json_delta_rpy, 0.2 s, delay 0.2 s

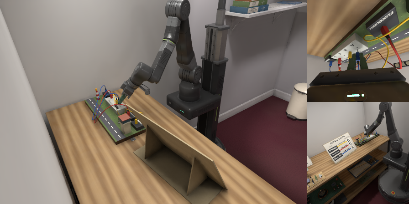R 567 -6 95, 47 -39 -79, 65 76 0, 11. Base. Camera 947 947 690, -45 -72 -52, -83 55 -4

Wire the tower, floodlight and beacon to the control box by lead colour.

{"arm": {"position": {"x": -0.3, "y": 0.0, "z": -3.9}, "grip": 0.00}}
